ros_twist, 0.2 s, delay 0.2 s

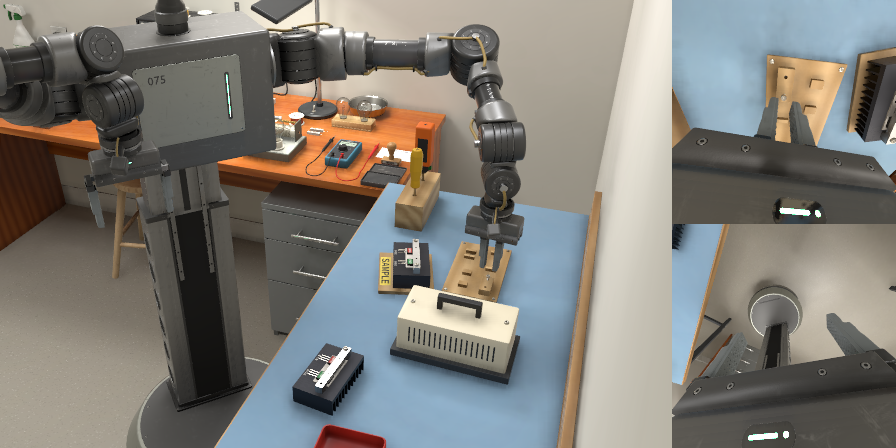R 346 -173 308, 0 0 -100, 0 -100 0, 110. L 477 522 66, 0 0 -100, -79 -61 0, 17. Base. Camera 1478 -300 941, -77 36 -52, 42 91 -1

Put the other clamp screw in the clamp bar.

right_twist: {linear: {x: 0.000, y: 0.000, z: 0.000}, angular: {x: 0.00, y: 0.00, z: 0.00}}
right_gripper: {position: 0.110}
left_twist: {linear: {x: 0.001, y: -0.002, z: -0.019}, angular: {x: 0.00, y: 0.00, z: 0.00}}
left_gripper: {position: 0.017}
cmd_vel: {linear: {x: 0.000, y: 0.000}, angular: {z: 0.00}}
